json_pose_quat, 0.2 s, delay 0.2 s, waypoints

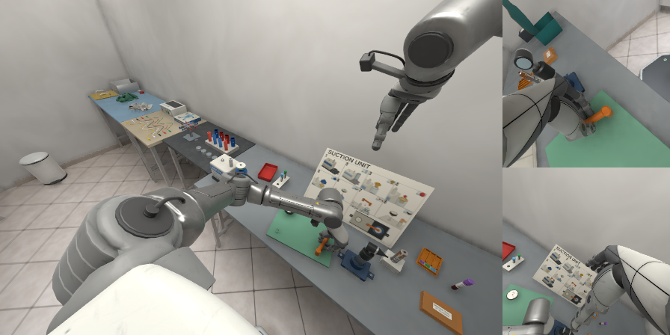R 618 55 530, 0 0 -100, 100 0 0, 104, tips 9 -10 133, 25 112 135, 7 113 135, -11 113 131. L 568 33 40, 1 25 -97, 4 97 25, 12, tips 16 -33 134, 25 -61 135, 7 -61 135, -11 -44 71. Base. Camera 122 56 742, 58 49 -65, 65 -76 0
{"right": {"position": [0.618, 0.055, 0.530], "rotation": [0.000, -0.707, -0.707, 0.001], "gripper": 0.104, "thumb": [0.009, -0.010, 0.133], "index": [0.025, 0.112, 0.135], "middle": [0.007, 0.113, 0.135], "ring": [-0.011, 0.113, 0.131]}, "left": {"position": [0.568, 0.033, 0.040], "rotation": [0.001, 0.018, 0.992, 0.124], "gripper": 0.012, "thumb": [0.016, -0.033, 0.134], "index": [0.025, -0.061, 0.135], "middle": [0.007, -0.061, 0.135], "ring": [-0.011, -0.044, 0.071]}, "base": [0.000, 0.000, 0.000]}

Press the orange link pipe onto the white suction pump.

{"right": {"position": [0.619, 0.054, 0.530]}, "left": {"rotation": [0.002, 0.013, 0.992, 0.123], "gripper": 0.000, "thumb": [0.018, -0.052, 0.129], "index": [0.024, -0.052, 0.132], "middle": [0.007, -0.054, 0.131], "ring": [-0.011, -0.044, 0.068]}}
